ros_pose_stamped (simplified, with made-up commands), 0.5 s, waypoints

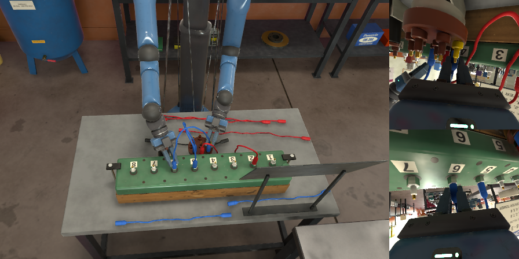R 719 55 985, 52 49 -70, -65 76 5, 18. L 573 191 948, 87 -14 -47, 17 99 1, 17. Base. Camera 1343 201 2038, -61 -7 -79, -17 98 5
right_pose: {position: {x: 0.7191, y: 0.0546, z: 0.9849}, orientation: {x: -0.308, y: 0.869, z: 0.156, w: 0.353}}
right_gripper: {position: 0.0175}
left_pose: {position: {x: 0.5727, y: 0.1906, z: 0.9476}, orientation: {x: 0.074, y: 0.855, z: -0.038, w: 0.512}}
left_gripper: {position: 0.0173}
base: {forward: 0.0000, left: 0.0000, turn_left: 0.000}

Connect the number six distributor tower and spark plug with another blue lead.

right_pose: {position: {x: 0.7195, y: 0.0565, z: 0.9834}, orientation: {x: -0.309, y: 0.880, z: 0.152, w: 0.326}}
right_gripper: {position: 0.0285}
left_pose: {position: {x: 0.5674, y: 0.1930, z: 0.9518}, orientation: {x: 0.074, y: 0.877, z: -0.039, w: 0.473}}
left_gripper: {position: 0.0324}
base: {forward: -0.0002, left: 0.0001, turn_left: 0.000}
